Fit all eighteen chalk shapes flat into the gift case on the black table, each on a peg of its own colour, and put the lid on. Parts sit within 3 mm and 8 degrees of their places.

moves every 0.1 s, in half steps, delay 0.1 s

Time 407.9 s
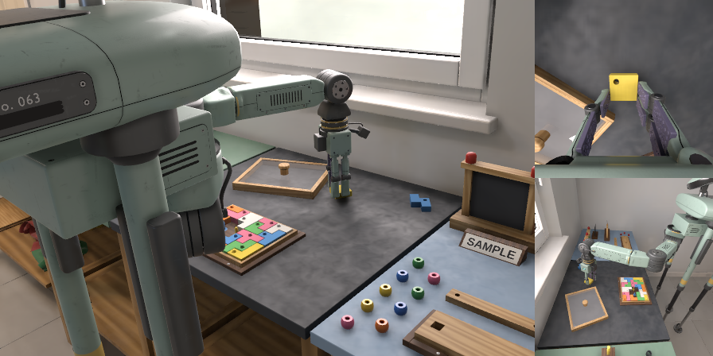C524 R531636548500600500523500403042e451576506

R429464461500536500500
R415484452499538502500
R408496449499540502500
R408500449497540500500
R408500449497538500500
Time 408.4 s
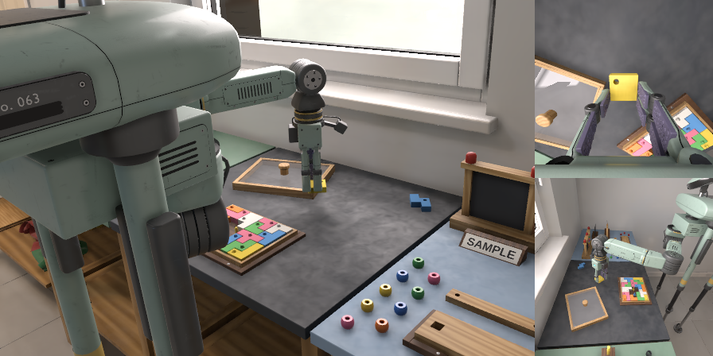C524 R514628538500600501493501400042e431572501

R409500450497538500500
R409502450499538502500
R408502449499538502500
R406500447499540502500
R406500447497540500500
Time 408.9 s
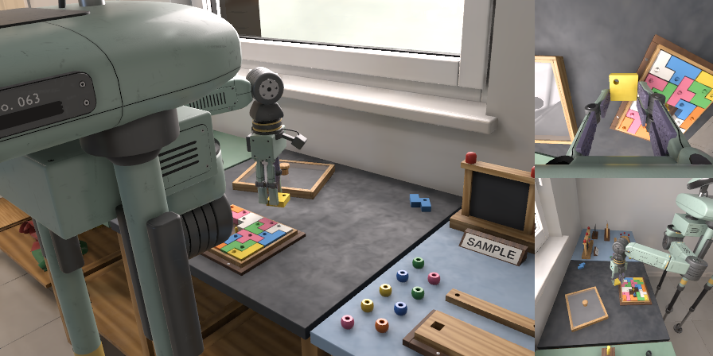C524 R491628524500600501460501408042e408574488

R409502450497538500500
R415504452497536500500
R432508460500528500500
R455514474500518500500
R476518488499510502500
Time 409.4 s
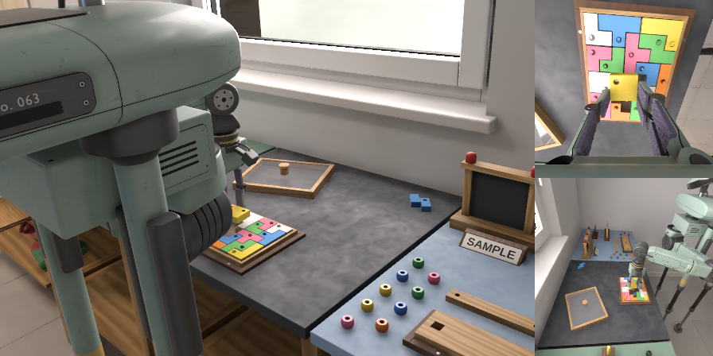C524 R469629512501600500433501425042e389578470

R491516495
R500512500
R500508500
hold
hold
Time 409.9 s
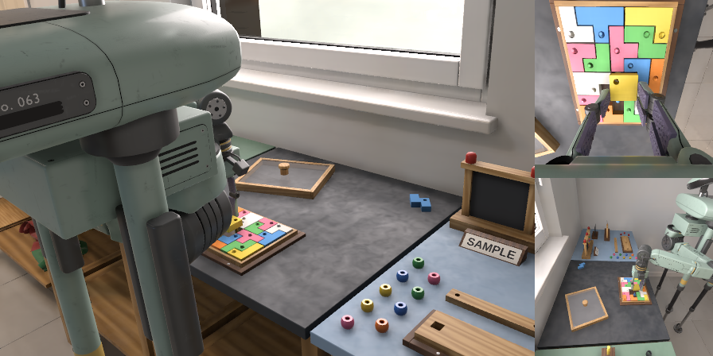C524 R466633510500600500430500428042e387580467

hold
R500504500
R499508502
R499512502
R500512500
R500512500e500514500
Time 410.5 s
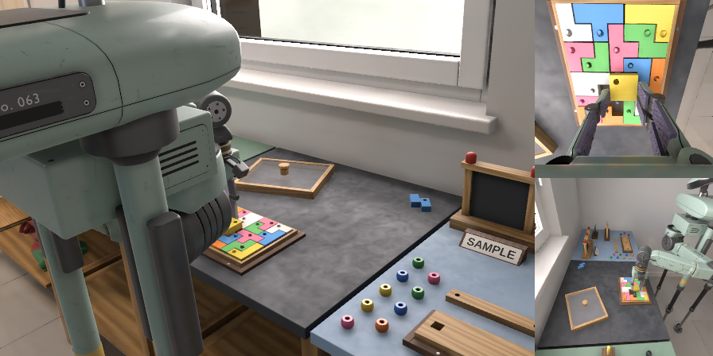C524 R466634510500600500430500428042e387581467

R500512500
R500510500
hold
R500502500
hold
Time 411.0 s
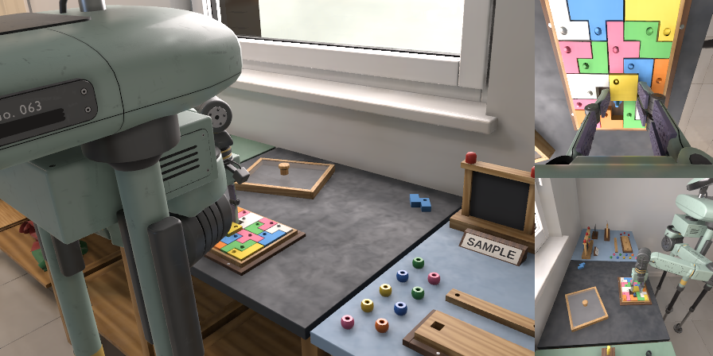C524 R466637510500600500430500428042e387583467

hold
R500500500500502500510
R500500500500502500506
hold
hold
hold
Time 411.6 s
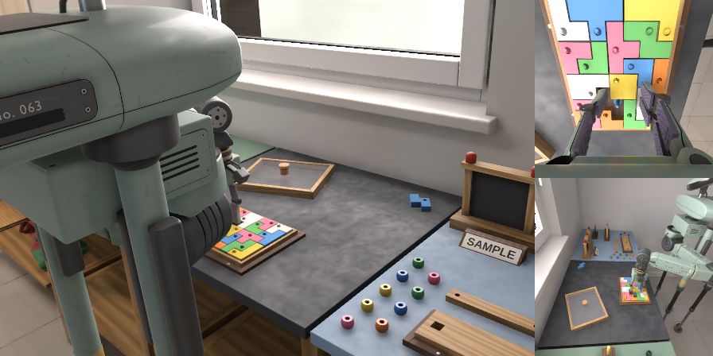C524 R466637510500600500430500429052e387583467

hold
hold
hold
R502498501
R510484503
R526470506500502500500
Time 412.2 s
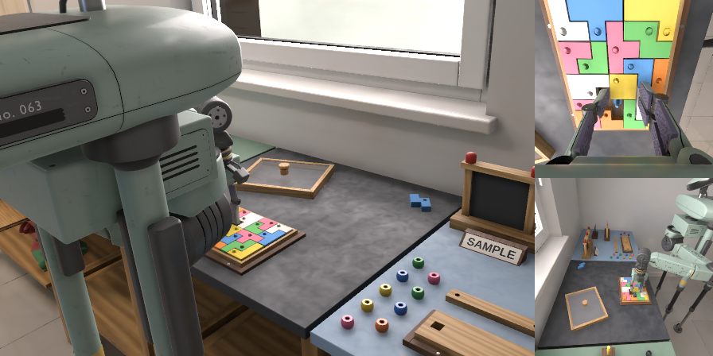C524 R466637510500600500430500429048e387583467

R560470512500512500500
R590482519500522500483
R609494524500528500500
R614498525500528500500
R615500526501528498500
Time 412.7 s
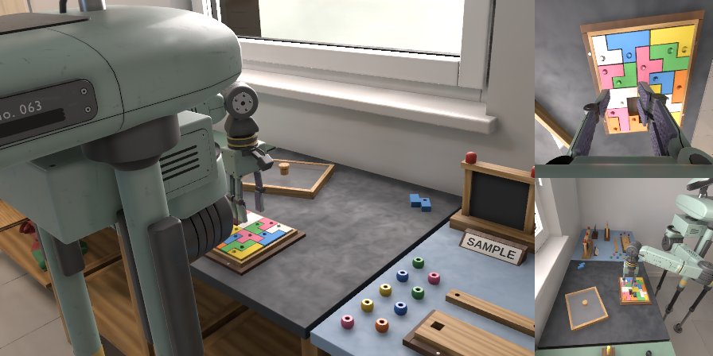C524 R483631514500600500421499439041e399579481

R614500525501528498500
R614500525501528498500
R615500526501528498500
R615502526501528498500
R614502525501528498500
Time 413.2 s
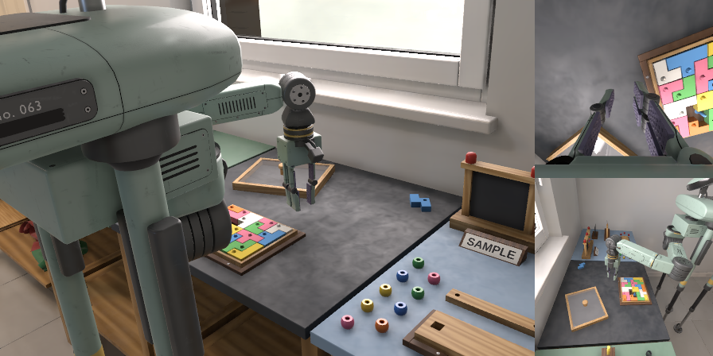C524 R512631521500600499408499460031e425578499

R614500525501528498500
R615500526501528498500
R614500528501528498500
R614500528501528498500
R617500527501528498500
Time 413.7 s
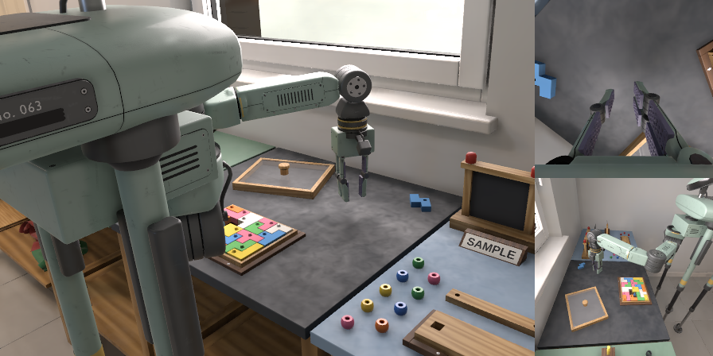C524 R542631528500600499401499484031e454577507

R615502526501528498500
R612502526501528498500
R601506525504526498500
R580510521504520498500
R556516514503514500500
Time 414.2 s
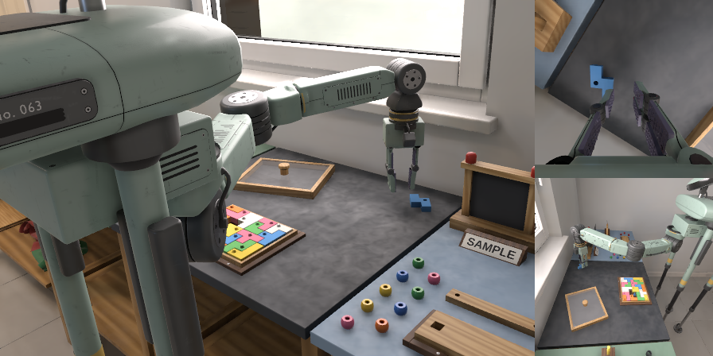C524 R570632535499600499400500509031e486578504

R527518509501506498500
R508518506
R499512504
R499508502
hold
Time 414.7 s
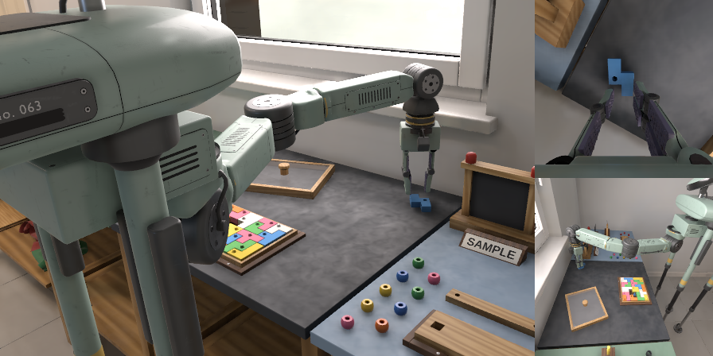C524 R578635537500600500401500515031e495580501

hold
hold
R494506501500502500500
R490512502
R490518502
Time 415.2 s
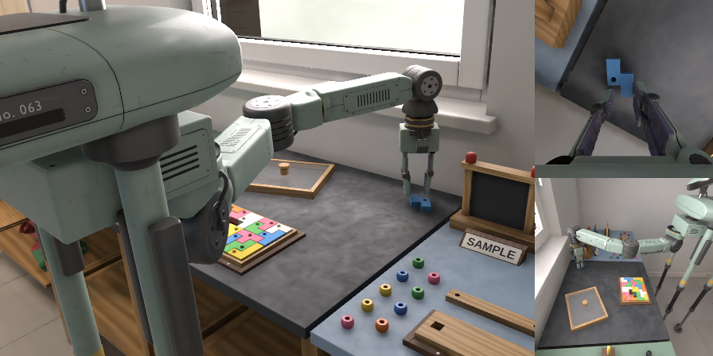C524 R577637537500600500401500516031e494580502

R497518500
R500514500
R501508498500500500485
R500502500
hold
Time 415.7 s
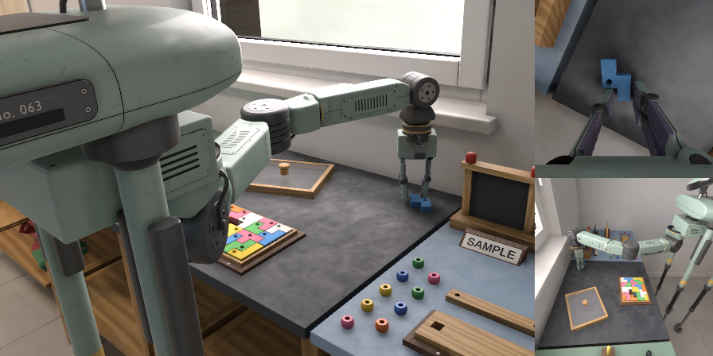C524 R576640537500600500401500516028e493582502

hold
hold
hold
R500496500500500500494
R500480500500498500500
R496460499500490500500
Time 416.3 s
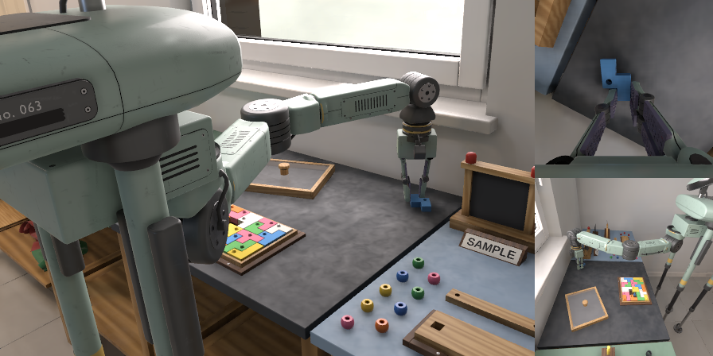C524 R576640537500600500401500516020e493582502

R480448496500460500500
R459450493500428500500
R436466490500412500500
R422482486497408500500
R414496485497408500500e408500518
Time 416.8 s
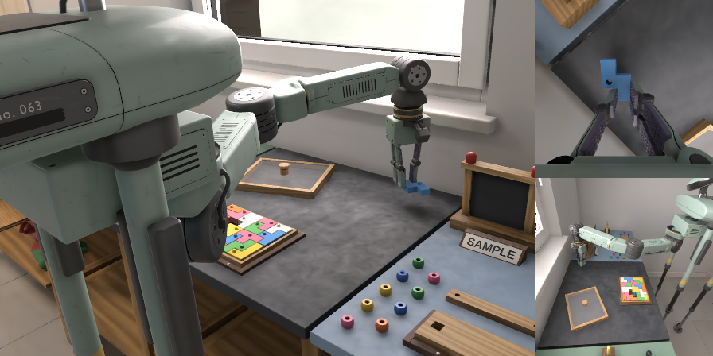C524 R569629536500600501404501474020e484576504

R414500485497406500500
R416502483499408502500
R416500483499408502500
R416500483499408502500
R414500485497408500500
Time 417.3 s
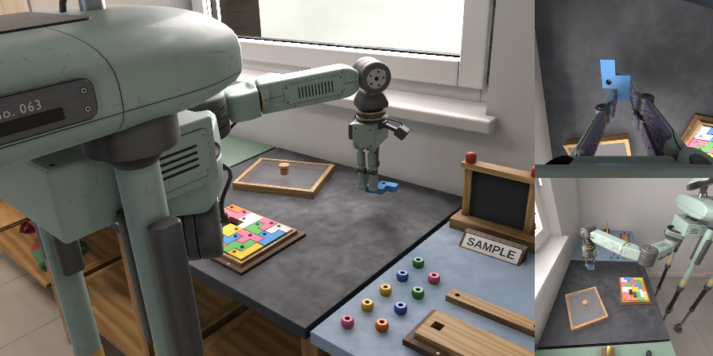C524 R547628531500600501453501412020e460575507

R413500484497406500500
R414500485497408500500
R417500485499410502500
R416500486499408502500
R417500485499410502500e422494473
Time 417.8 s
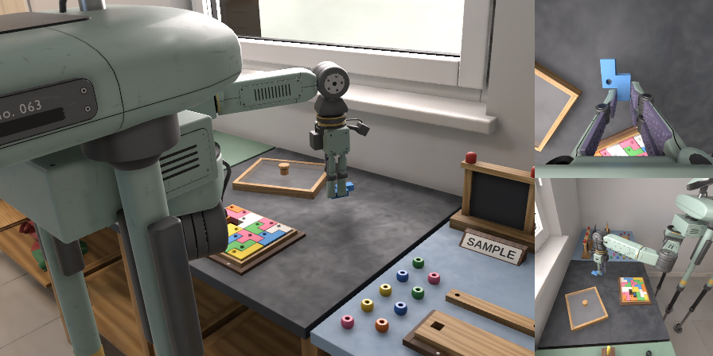C524 R525628527500600500533500406020e438572503

R417500485499410502500e423492468
R414500485499406502500
R414500485499406502500
R417500485500410500500
R414500485500408500500
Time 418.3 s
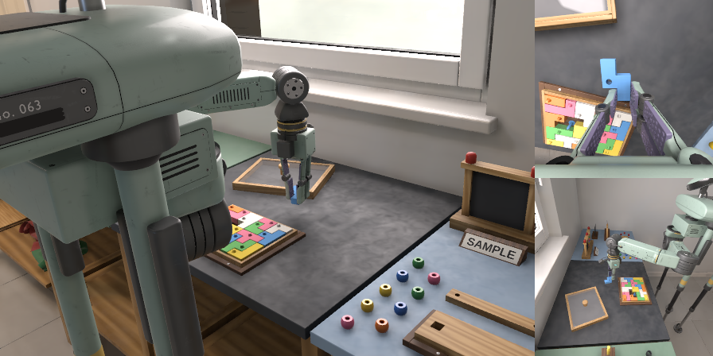C524 R504628523500600500591500459020e418568494

R416500483500408500500
R416500483499408502500
R419500486499410502500
R419502486497410500500
R433508487498428499500e455494448
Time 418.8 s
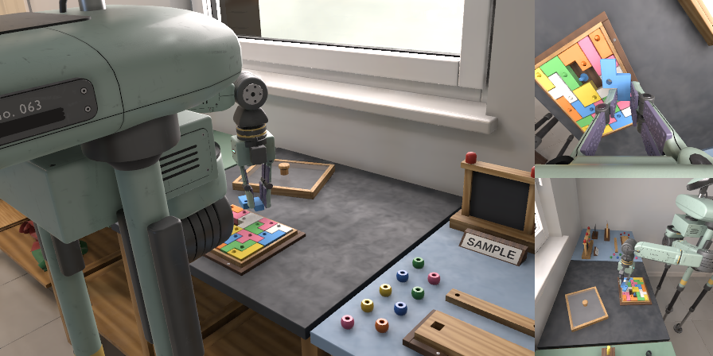C524 R480629518500600500589500546020e398562475

R451514491500448500500e466504462
R475516496500472503500e484506485
R491516498e497502497
R500512500
R500508500
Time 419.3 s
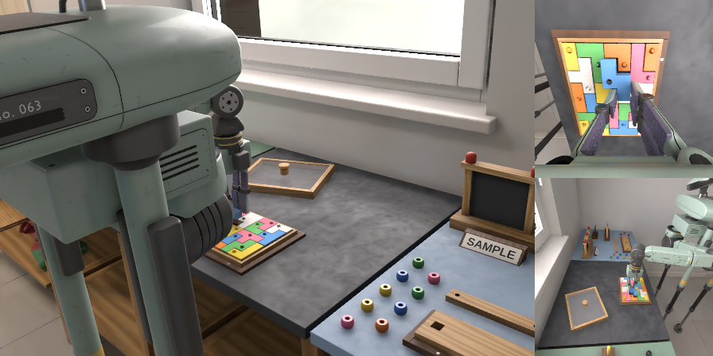C524 R472632516500600500570500572020e394562471

hold
hold
hold
R502504501
R502508501500502497500
R500512500
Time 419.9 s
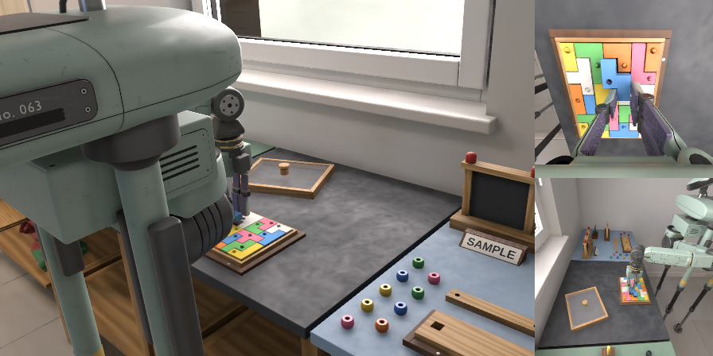C524 R472633516500600500570500571020e394563471

R498512499
R501512498
R501512498
R500510500
R500506500
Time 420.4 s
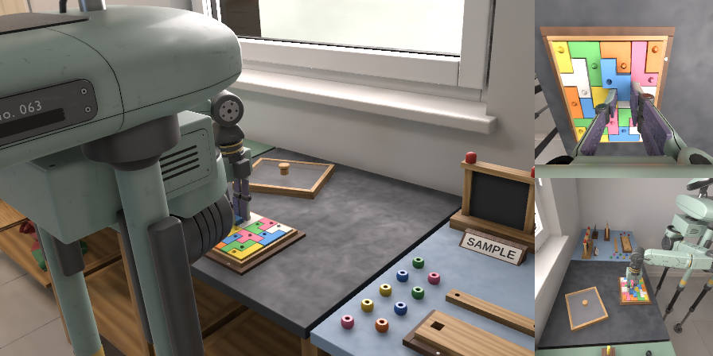C524 R472636516501600500571500571020e394565471

hold
hold
hold
R500500500500500500510
R500500500500500500506
hold
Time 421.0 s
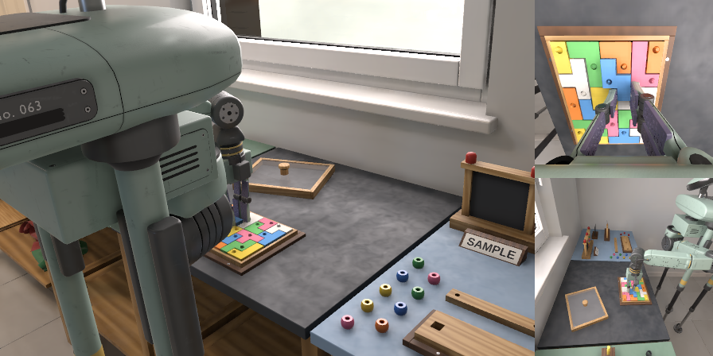C524 R472637516501600500571499571020e393565471

hold
R502492501
R500474500
R500460500
R498458499
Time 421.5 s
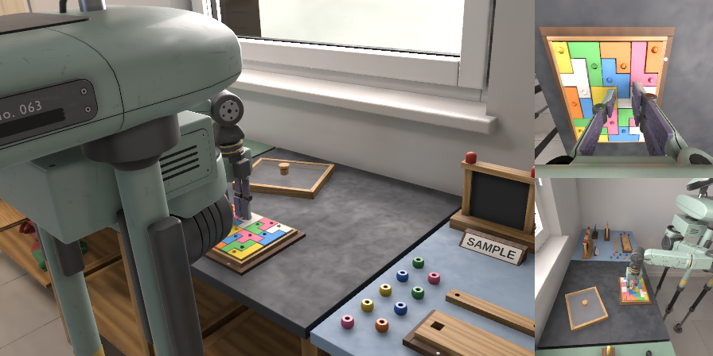C524 R472635516501600500571499571026e394564471

R500468500
R500484500
hold
hold
hold
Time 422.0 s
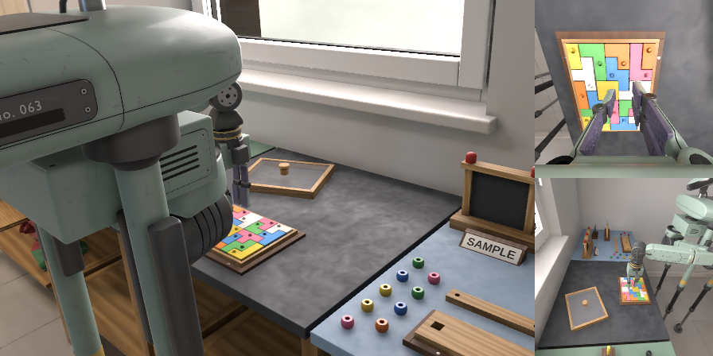C524 R472628516501600500571499571027e394561470

R507494513500498500520
R515486533500494500500
R529488557499490502500
R537494576499488502500
R544498589500486500500
R544500592503484500500
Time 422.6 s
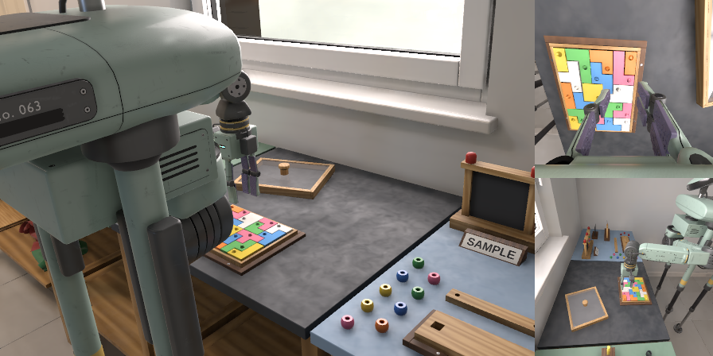C524 R477626526500600499566501575047e401560478

R547500595503484500500
R547500597503484500500
R544500595502484501500
R546500596502484501500
R547500595503484500500
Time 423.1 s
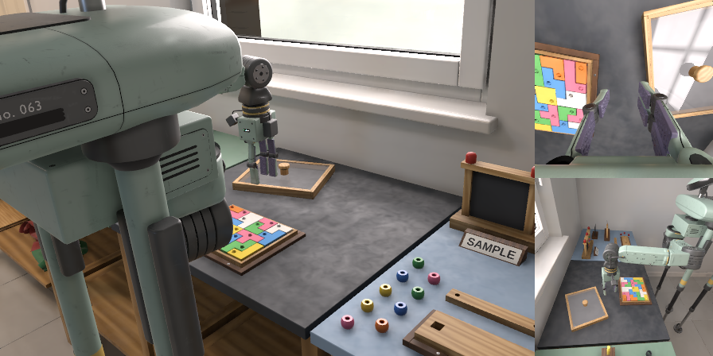C524 R488626551500600499555501583047e419562492

R547500595503484500500
R544502592503484500500
R541502587503486500500
R531502566503490500500
R522502546503492500500
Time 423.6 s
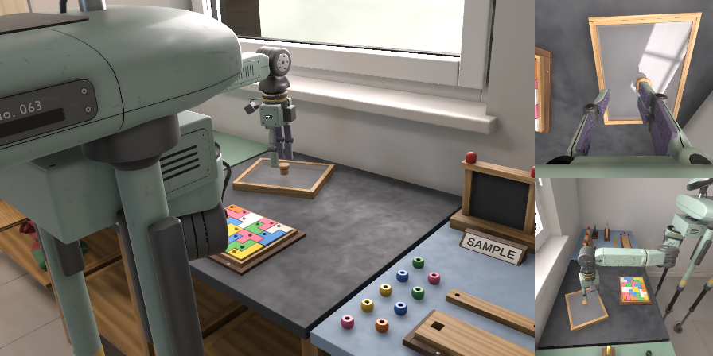C524 R499626574500600499543501590047e443567503

R511506527
R504512511
R500512503
R500508500
R500504500
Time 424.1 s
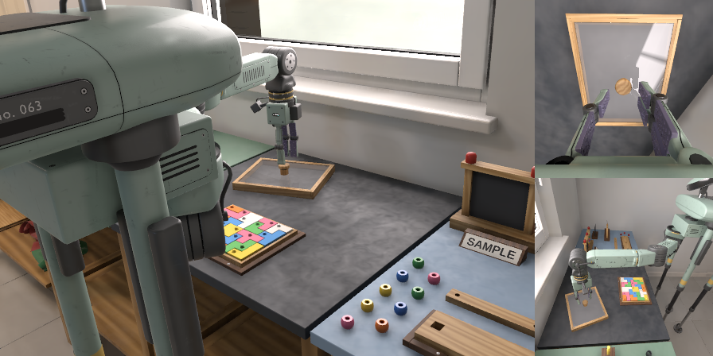C524 R502628581500600500540500592047e452570505

hold
hold
hold
R496510502
R492520501
R492528501
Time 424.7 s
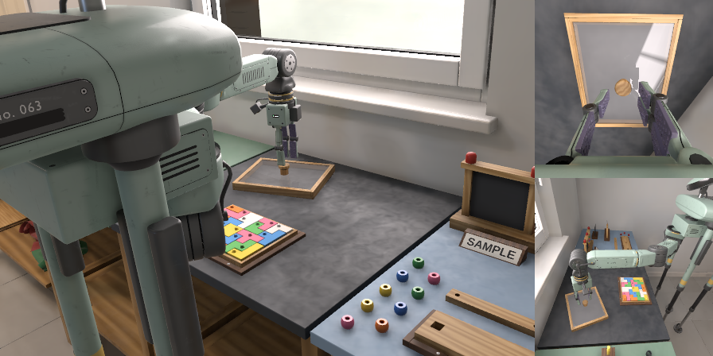C524 R501629581500600500540500592046e451571505

R497528500
R500520500
R500510500
hold
R500500500500500500473
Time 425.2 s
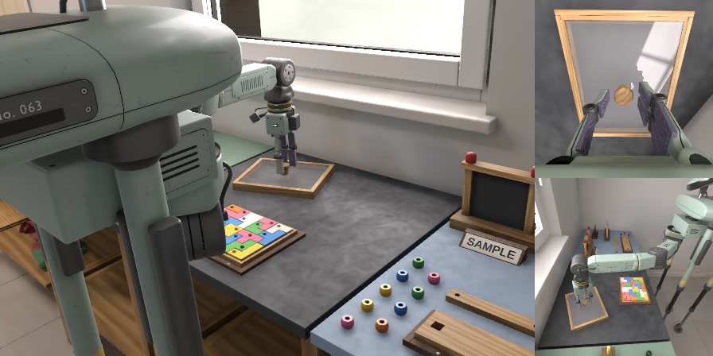C524 R501634581500600500540500592047e450572506

hold
hold
hold
hold
hold
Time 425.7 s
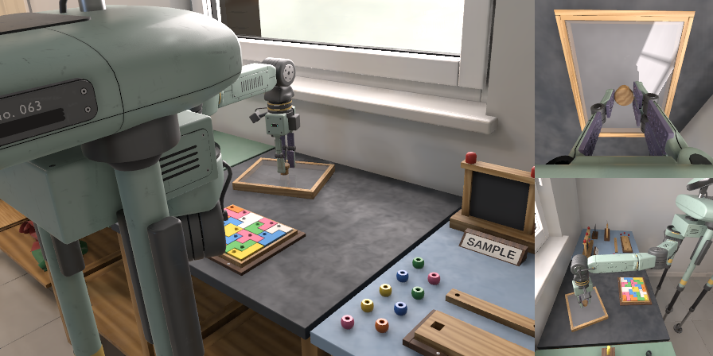C524 R501634581500600500540500592029e450573506

hold
hold
R500496500
R500480500
R498462496
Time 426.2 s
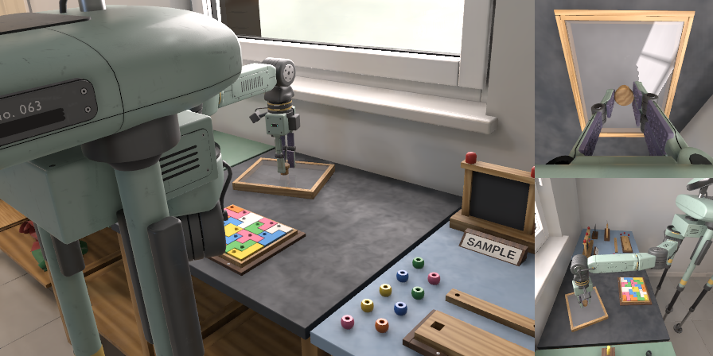C524 R501634581500600500540500592028e450572506

R489448473500502500500
R476446447500504500500
R466464421500508500500
R459482405498512499500e397478465
R458496396497516500500
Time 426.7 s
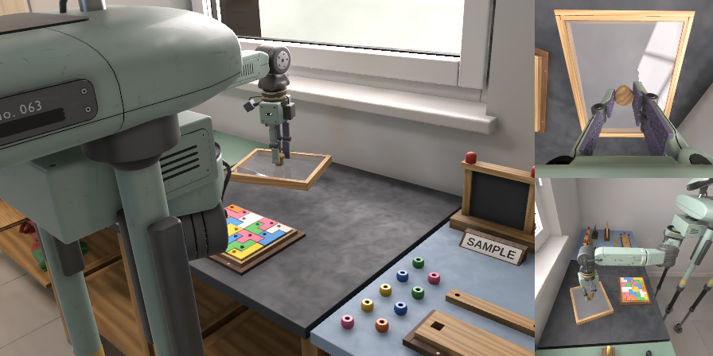C524 R497624571500600501542499591028e439565502

R458498399497516500500
R458498399497516500500
R456498398497516500500
R458498399497516500500
R459498398497516500500
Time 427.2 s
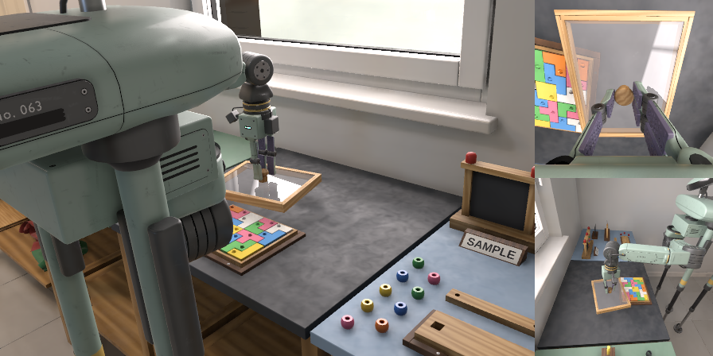C524 R486624545500600501555499584028e415560489

R459498398498514499500
R458500399498514499500
R460500403497514500500
R464502411497514500500e448504443
R473508429497512500500
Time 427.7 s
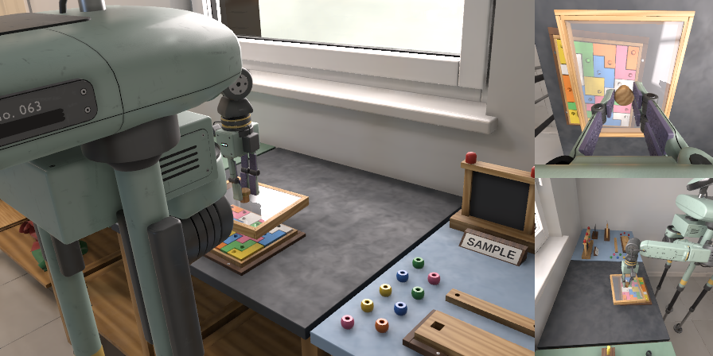C524 R476624519500600501565499576028e398557473

R479514452497508500500
R489516476
R496514492500502500500
R501510498
R502506501
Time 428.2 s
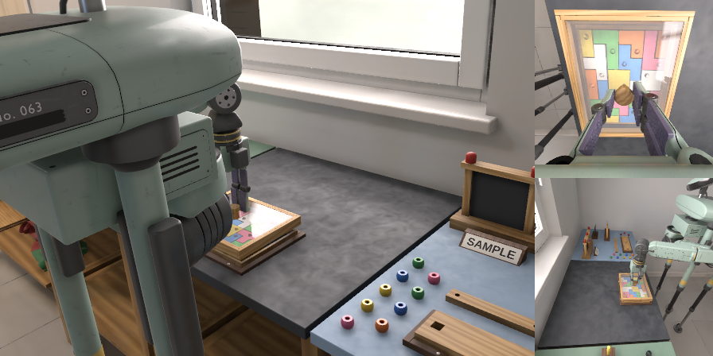C524 R472627508500600500570500572028e392559466

hold
hold
R500498500
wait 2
R498504499
R500508497
R501510498
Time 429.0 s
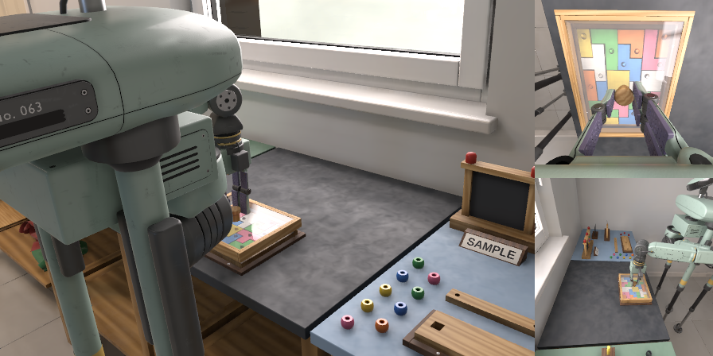C524 R472628508500600500570500571028e392560466

R501510498
R500510500
R500508500
R500504500
hold
